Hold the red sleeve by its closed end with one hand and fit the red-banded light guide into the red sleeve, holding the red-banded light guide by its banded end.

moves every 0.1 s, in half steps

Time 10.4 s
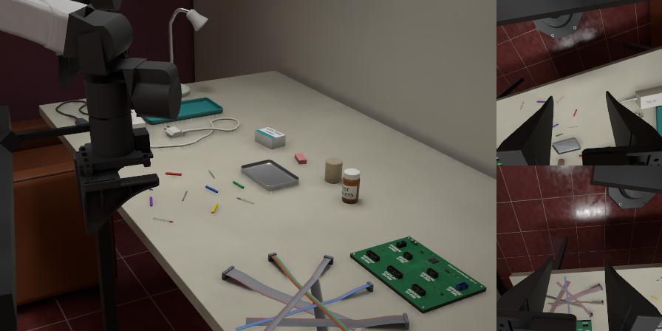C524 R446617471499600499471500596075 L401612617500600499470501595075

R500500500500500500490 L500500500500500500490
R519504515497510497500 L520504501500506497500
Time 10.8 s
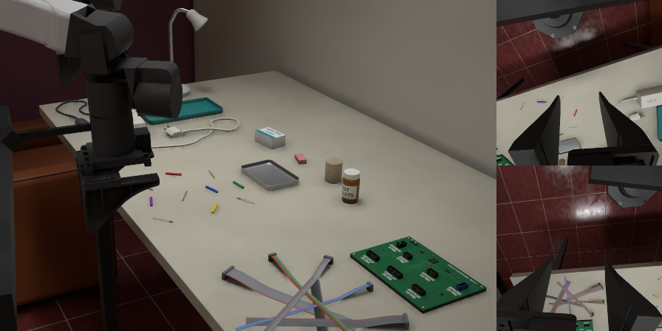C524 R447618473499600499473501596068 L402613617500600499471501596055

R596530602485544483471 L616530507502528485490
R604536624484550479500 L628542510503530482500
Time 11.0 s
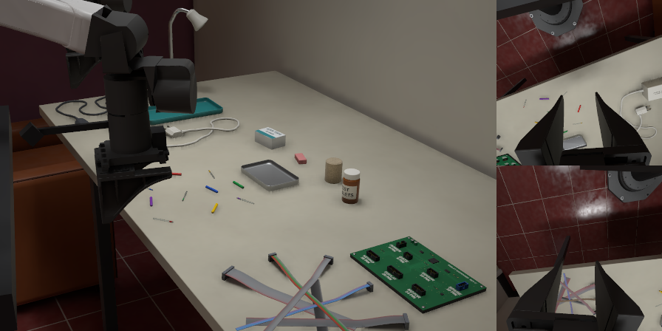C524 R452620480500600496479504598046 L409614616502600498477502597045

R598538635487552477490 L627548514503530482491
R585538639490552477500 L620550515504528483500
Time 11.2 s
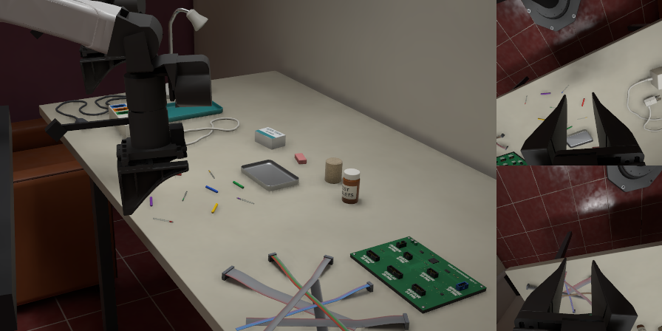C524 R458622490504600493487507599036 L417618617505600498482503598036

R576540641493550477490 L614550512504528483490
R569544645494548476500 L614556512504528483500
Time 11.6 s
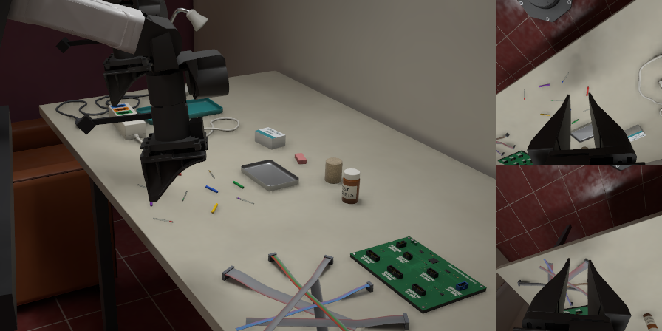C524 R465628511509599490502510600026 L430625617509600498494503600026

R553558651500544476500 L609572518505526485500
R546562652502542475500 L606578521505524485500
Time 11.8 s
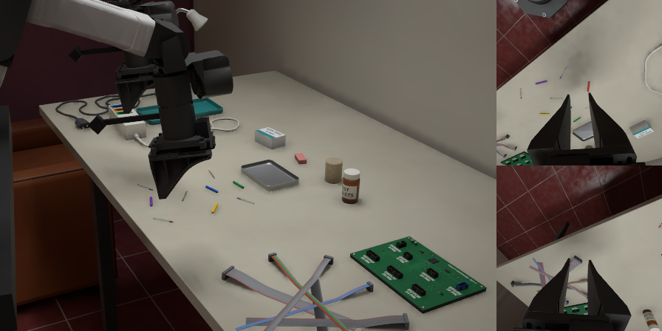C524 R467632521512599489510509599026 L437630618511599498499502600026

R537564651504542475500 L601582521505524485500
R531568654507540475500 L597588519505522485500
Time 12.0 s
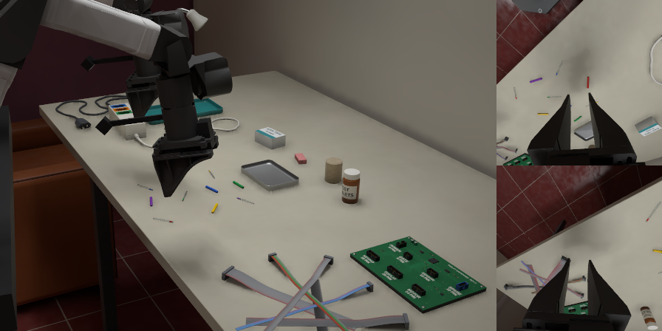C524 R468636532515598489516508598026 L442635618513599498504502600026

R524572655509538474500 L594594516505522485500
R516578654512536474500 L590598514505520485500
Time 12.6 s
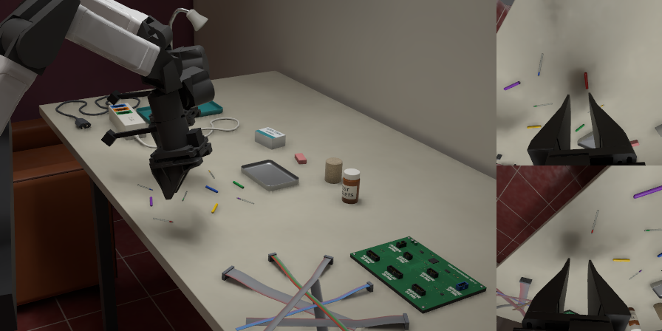C524 R464652560524597492531500595026 L454654619517599498514500599026

R477584528497512497500 L499574517504504505500
R481568503493508501500 L489558515
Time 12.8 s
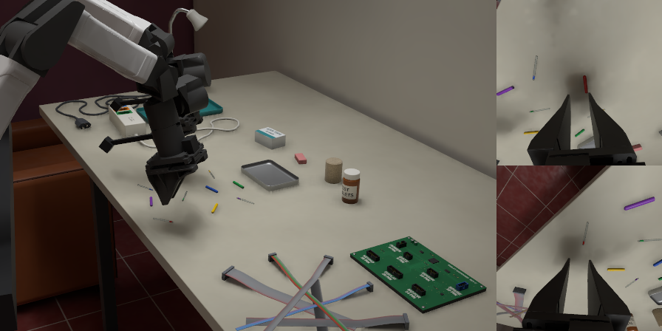C524 R462657563524597492532500595026 L454658620517599498515500599026

hold
hold
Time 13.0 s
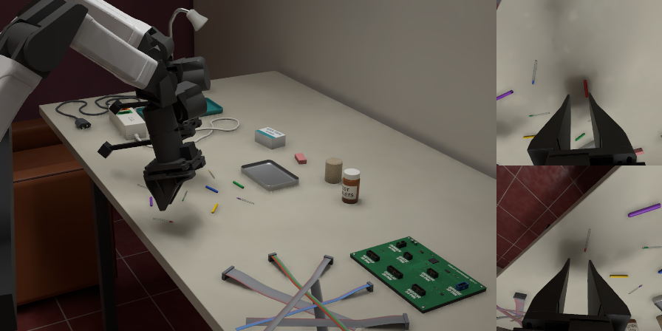C524 R461659562523597491533501594026 L453659620516599498515500599026

hold
R503522495497504500492 L496526511503500503495
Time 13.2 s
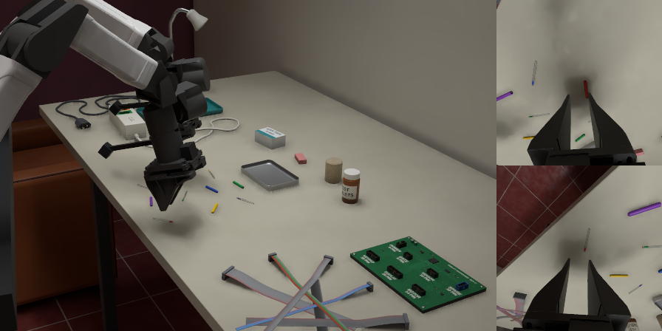C524 R462659563524597491533501594026 L454660620516599498515500599026

R503520497498504504500 L498524515504496505500
R505520503501504507500 L500526521504490507500
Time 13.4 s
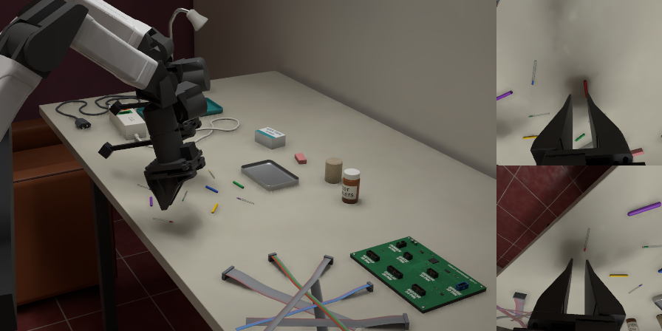C524 R462660562524597491533501594018 L454660620516599498515500599021

R516526512505506506500 L510536526504488505500
R527534522510510502500 L517548528504486502500
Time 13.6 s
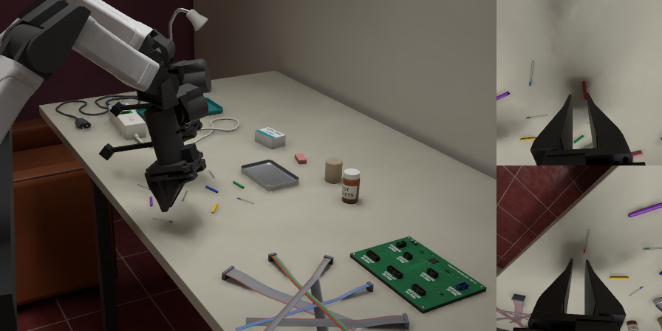C524 R462661563523597491533501594018 L454661621516599498514499599021

R518544514508510503500 L508560525504486505500
R505556503505510506500 L496570520504488505500
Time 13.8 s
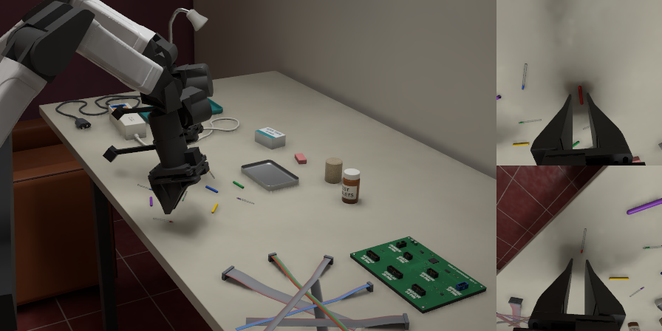C524 R464663563522597492535500594018 L454664623514599499511499599021

R499560498 L496568514504492505500
R496556495 L498560510
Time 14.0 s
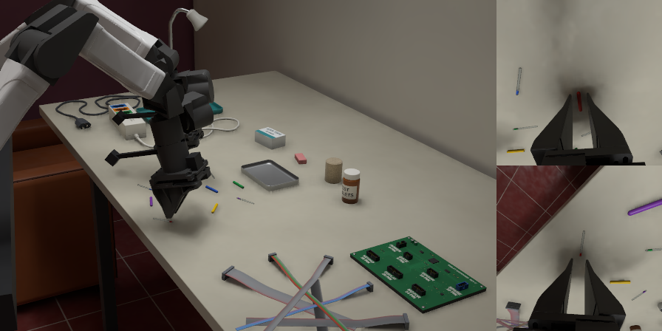C524 R464665564522597492536500593018 L454667623514599500510499599021

R495550491500504506500 L495552510503496503500
R494544490 L489546509502496506500
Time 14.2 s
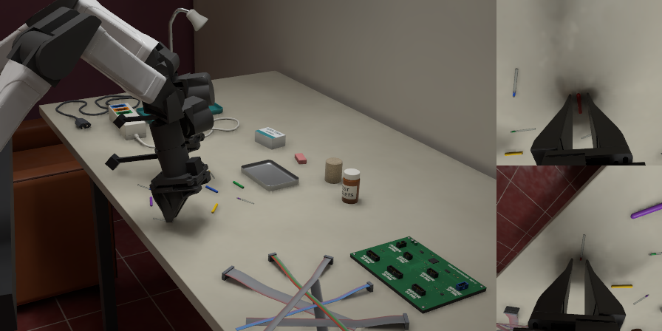C524 R464667563521597492536500593018 L455668623514599500510499599021

hold
hold
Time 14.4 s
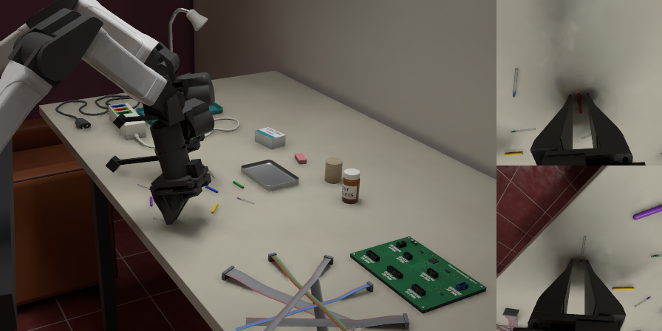C524 R464668563521597492536500593018 L455668623514599500510499599021

R493528492500504506500
hold
R492526491500504506482 L488540511502496506479
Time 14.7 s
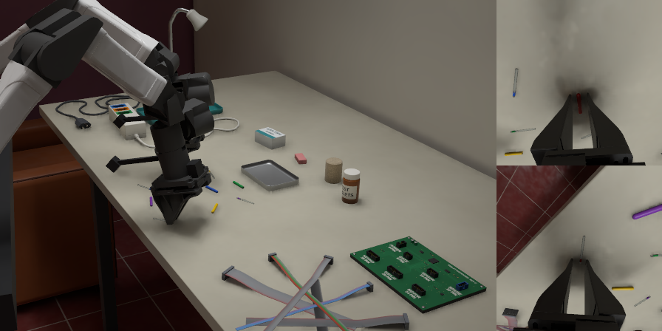C524 R464668564522597492536499593018 L455668623514599500510499599021

hold
hold
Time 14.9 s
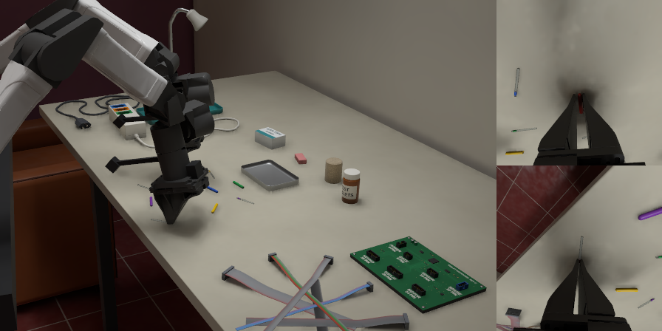C524 R464668562520598491536501593002 L455668622514599499510500600005

hold
hold
hold
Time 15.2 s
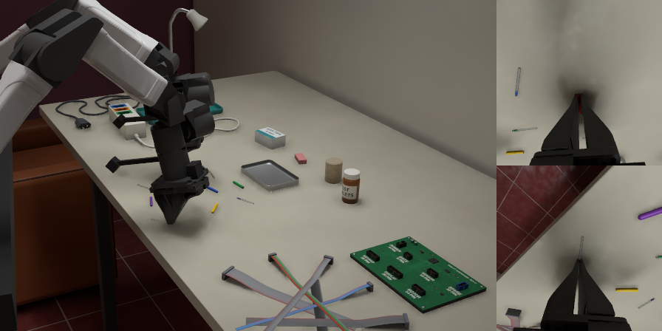C524 R463668562520598491536501593002 L455668622514599499510500600005

R499480508499496498500 L491496502490494501500
R500444518497490497500 L495458488475488496500
R501436531493484498500 L503442479460486488500
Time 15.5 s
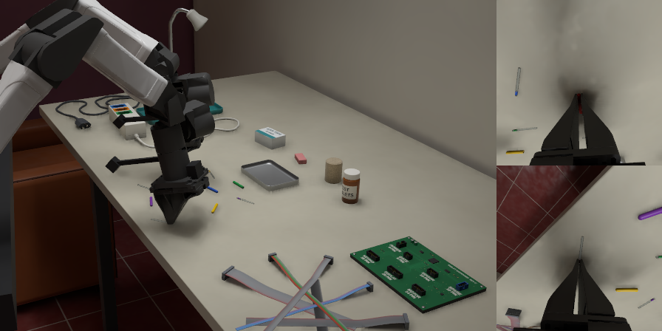C524 R463668563520598491536501593002 L455668622514599497509501600005

R504436544490478498500 L512432471450482480500
R509438564490472495500 L522426467444482472500
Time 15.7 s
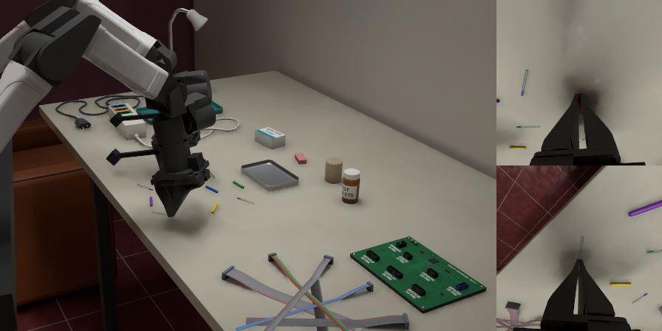C524 R464663566521597491533501594002 L452667622513599489505510599005

R505452570490468495500 L533428465438482466500
R497472566488468495500 L529434466434484465500
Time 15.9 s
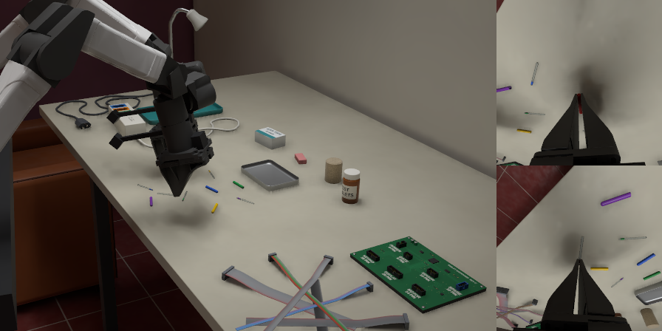C524 R466656573526596495527498596002 L453663620519596479502521598005

R490484562486466496500 L519442467433484466500
R485486564486466493500 L508444469433486469500
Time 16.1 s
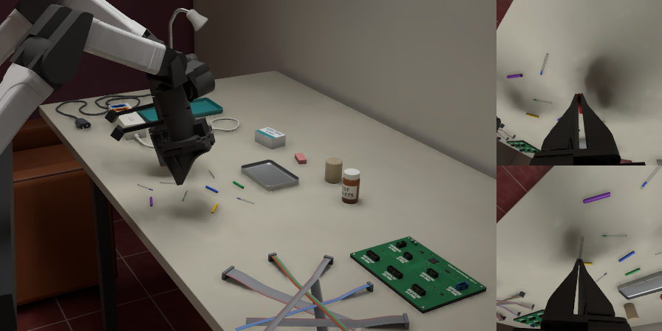C524 R467653579528596497521497598002 L453661619525591468500534594005

R484480570488466492500 L500440470433488469500
R483478574491464489500 L498434470433492466500
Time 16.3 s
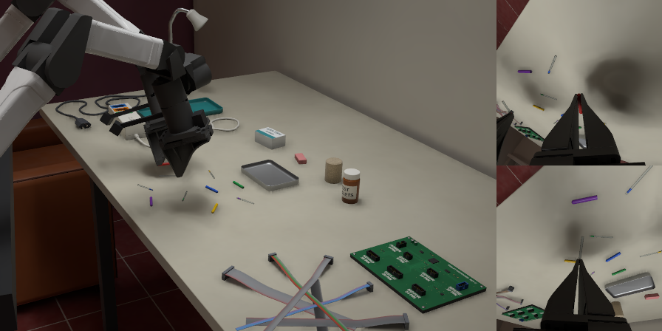C524 R466651585531595498514497599002 L450661618530585457497546589005

R477480574492464488500 L492428473434494465500
R470484569491464487500 L484424476434496465500
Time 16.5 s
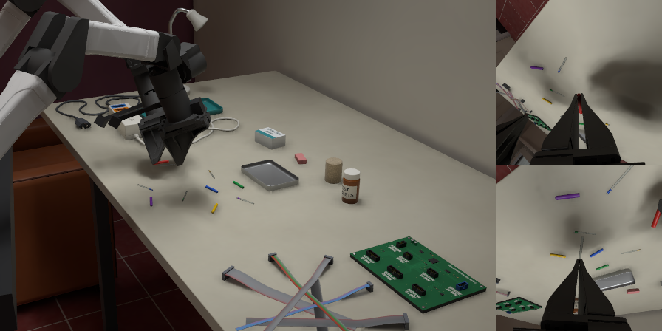C524 R465647592535594502506495600002 L448659617534577447497558582005

R464488569491464487500 L477420480437498465500
R461492571492466485500 L469416482437502465500
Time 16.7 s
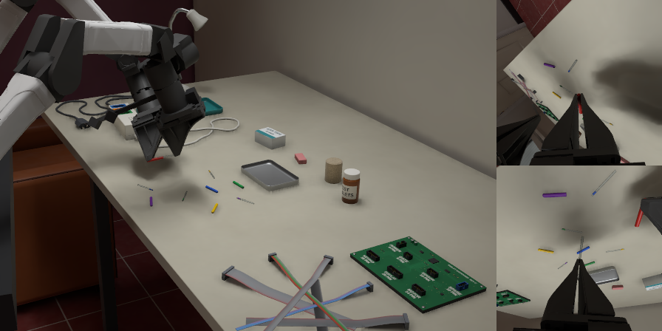C524 R463645598538592506498494600002 L445656616539568438499568573005

R457492575495466483500 L459410483439504464500
R451492575497468481500 L447408485440506465500
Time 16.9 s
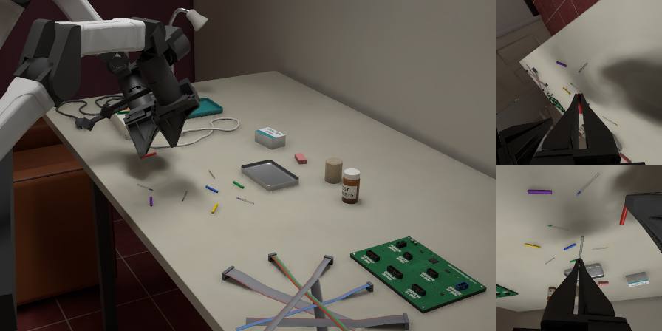C524 R461643605541591510490493599002 L441653615542558430501577564005

R450488573500470482500 L438408488443508465500
R457468578508474479500 L437412492448508468500
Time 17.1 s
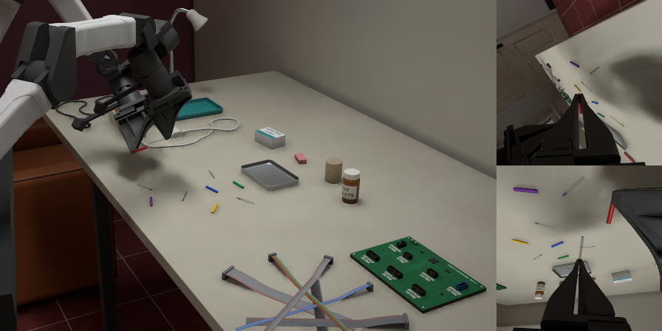C524 R457641611543589515483492598002 L436650615545547424505584555005

R467446577517480477500 L442420495455508473500
R475448554514488482500 L462434499466506479500
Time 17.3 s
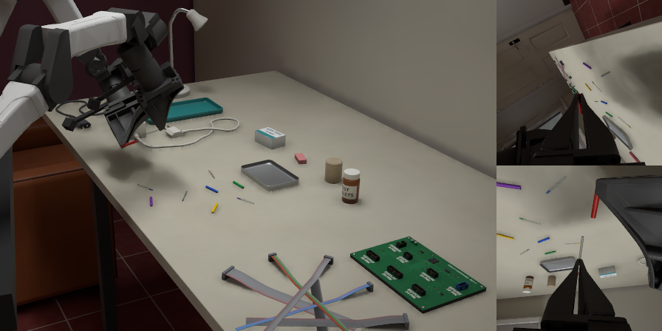C524 R453637617546586522477488597002 L431646614546537419509589545005

R482456531511496488500 L480448502
R493468517 L494458502487502488500
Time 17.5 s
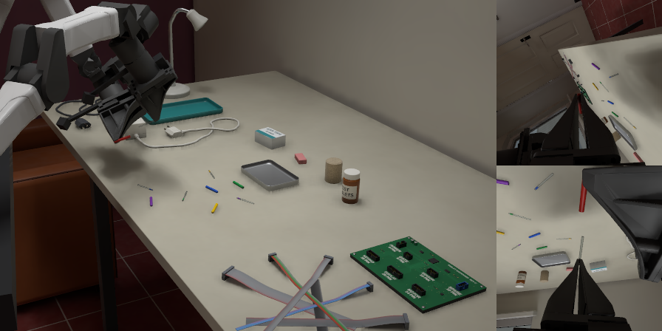C524 R451634620548584525474486596002 L429644614546530417511591540005

hold
hold
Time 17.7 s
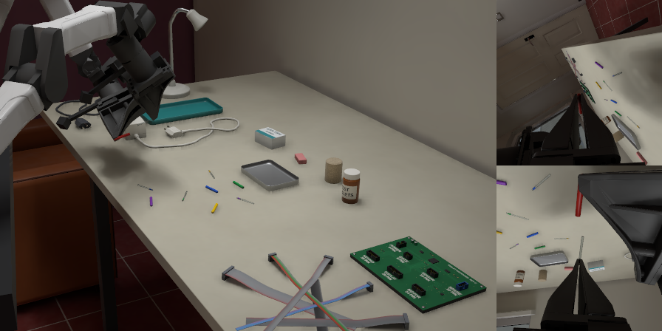C524 R450633621548584526474486595002 L429643614546529416513592538005

hold
hold
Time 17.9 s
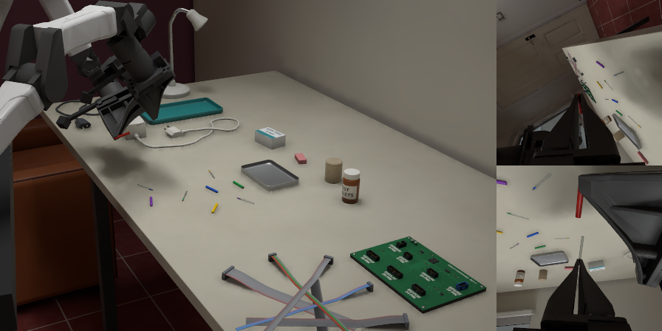C524 R450633621548584526474486595002 L429642614547528416513592538005

hold
R505478506510504499500 L500488500497500497500
R502480509517506504500 L500496500499500498500
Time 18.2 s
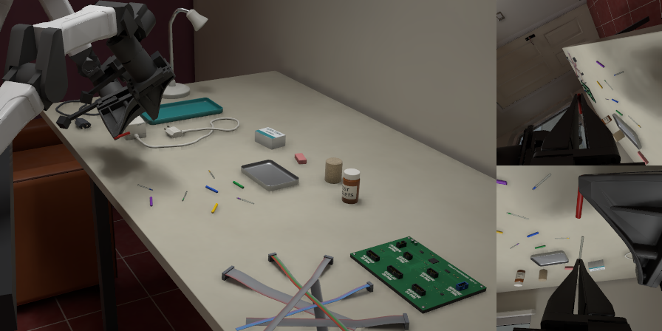C524 R450634621548584525474486595002 L429642614547528416513592538005

R497482500515506505500 L502498499
R488486489511504506500
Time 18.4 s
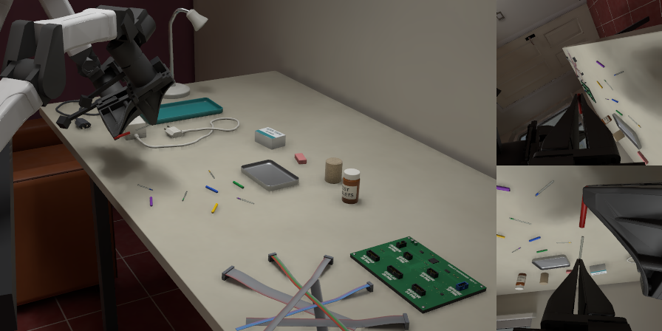C524 R449636619547585524475487596002 L429642614547528416513592538005

R493472498
L500498500
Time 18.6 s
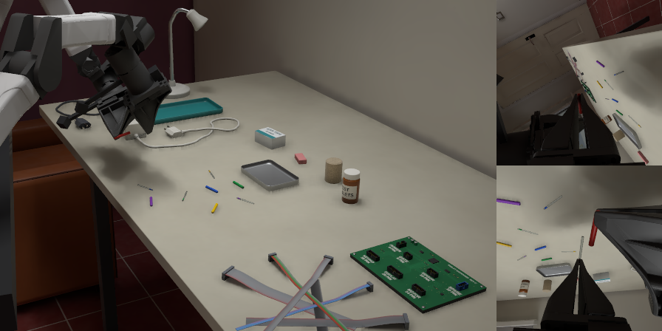C524 R448638617545586522475488596002 L429642614547528416513592538005

R506452516517504498500
hold
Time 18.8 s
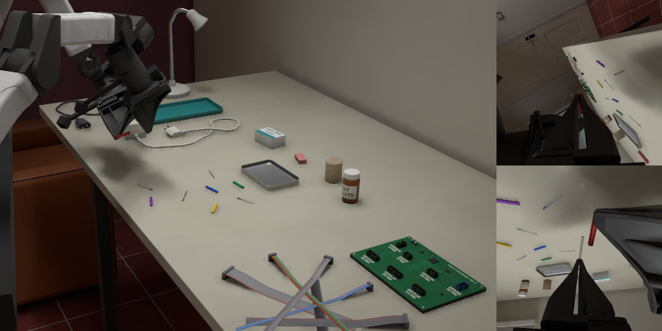C524 R448639617545586523476487596002 L429642614547528416513592538005

hold
hold
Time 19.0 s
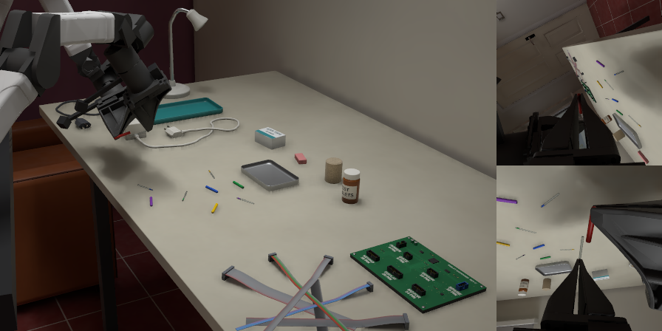C524 R448639617545586523476487596002 L429642614547528416513592538005

R501476510503502497500 L500498500
R494498502495504497500 L502498499
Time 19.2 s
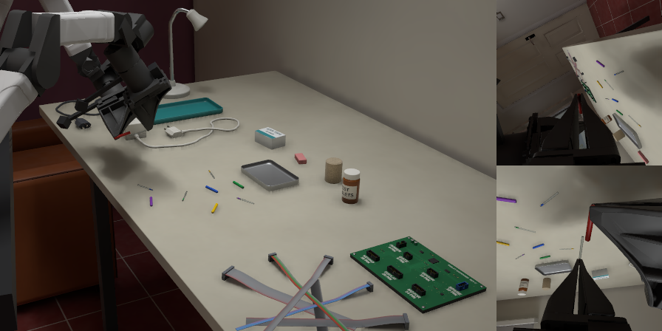C524 R448637618545586524476486596002 L429642614547528416513592538005

R493504504
R494518500
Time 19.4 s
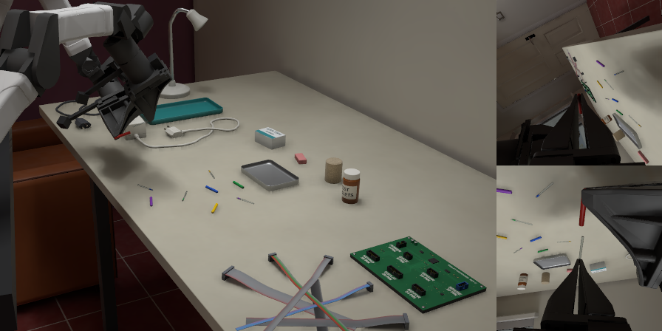C524 R448633619547584526476484596002 L429642614547528416513592538005

R492538494487504501500
hold
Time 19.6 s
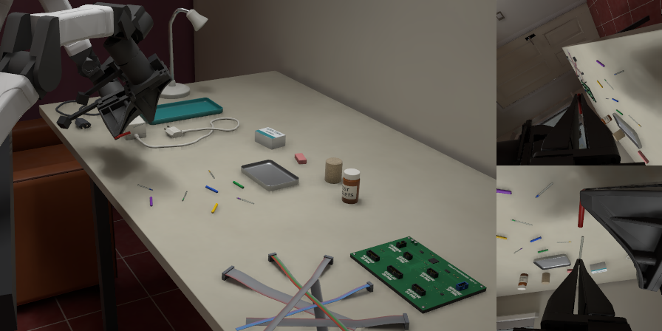C524 R448635619547585524476486596002 L429642614547528416513592538005

hold
hold
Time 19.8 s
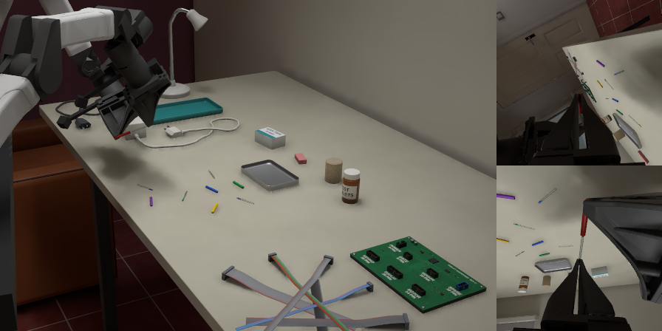C524 R447637618546586522476488596002 L429642614547528416513592538005

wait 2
R493506498497500500500 L504498499
R487498501497498500500 L506496500
R484498500 L507494499497498500500
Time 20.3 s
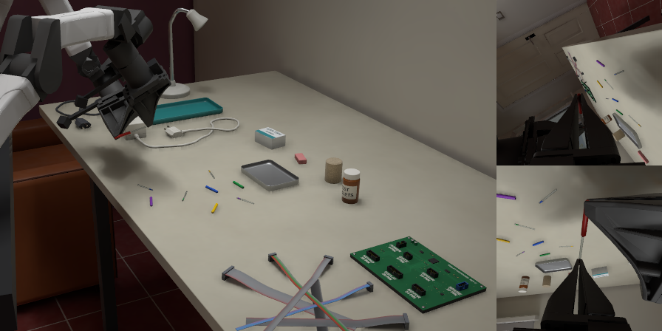C524 R447637618546586522476488596002 L429642614547528416513592538005

R483498499496496501500
R483498499
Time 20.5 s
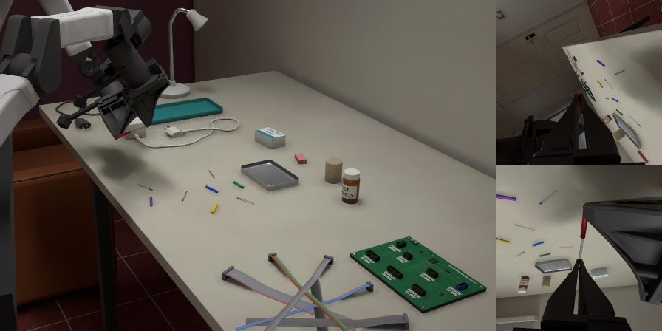C524 R446637618546586522475488596002 L429642614547528416513592537005

hold
hold
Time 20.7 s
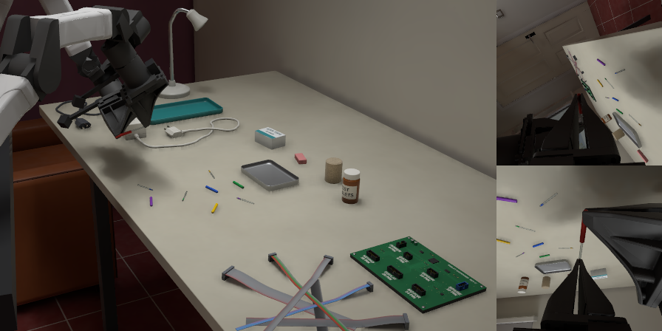C524 R445637618545586522475489596002 L430642614547527416513592537005

R493496501
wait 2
R492484509506502495500
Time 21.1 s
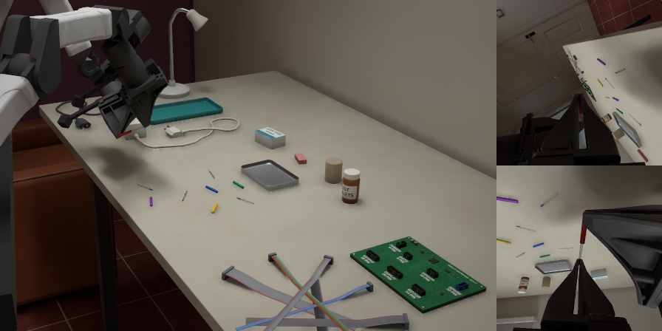C524 R445637618545587522475489596002 L430642614547527416513592537005

R489474512512504492500
R481476512
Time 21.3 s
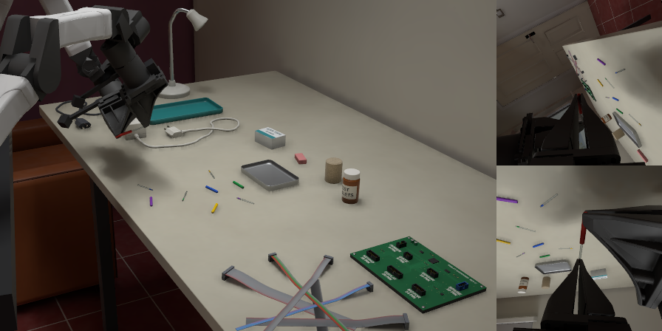C524 R445637618546586522475489596002 L430642614547528416512592537005

R471478507
R469478504508502493500
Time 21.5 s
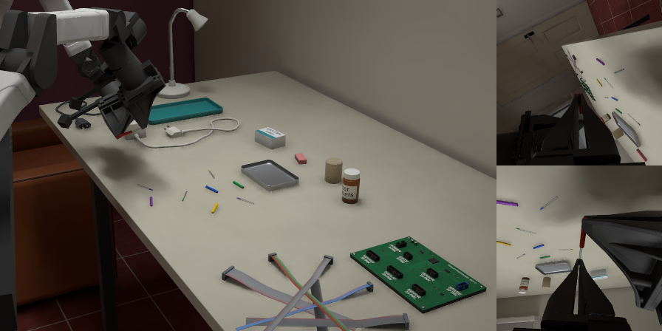C524 R443638618546586522475489596002 L430642614548528417512592538005

R472480498506500495500
R464496489500498503500 L508494503500500494500
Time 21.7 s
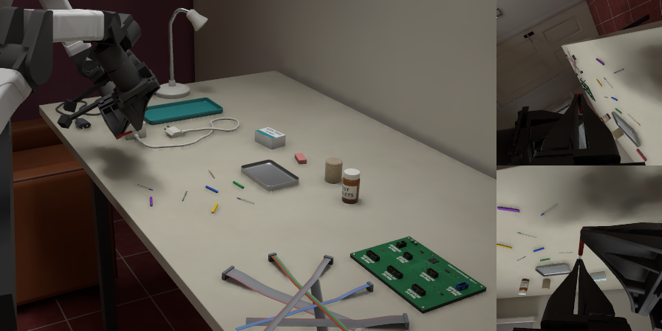C524 R441638617546586522475490596002 L430642614548528417512592538005

R450514483492494512500 L516490510504498489500
R435524475486490520500 L526488514508496485500
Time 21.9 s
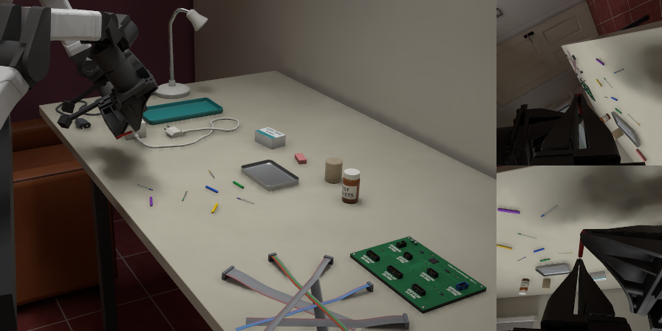C524 R440638617546586522474489596002 L430642614548528417512592538005

R421532471481488524500 L534486518510496481500
R414536466478488527500 L538484519511494477500
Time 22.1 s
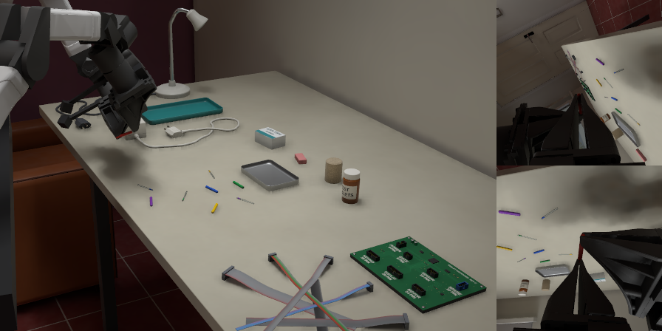C524 R439639617545586522474489596002 L430642615548528417512592538005

R413538465478488527500 L543482521513494475500
R413538465477488528500
R413538465 L543482521
hold
hold
R434530476484490522500 L534488518510494481500
R453524483488492516500 L525494513508496488500
R471516488492496509500 L517498507505498493500
R486508493495498504500 L507500502502498496500
R497502497500500500500 L499504498500500500500
R506498500500502497500 L495506497498500501500
L493506495497500503500
R504498502
R504498502502500499500
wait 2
R501496502 L497502497498500501500
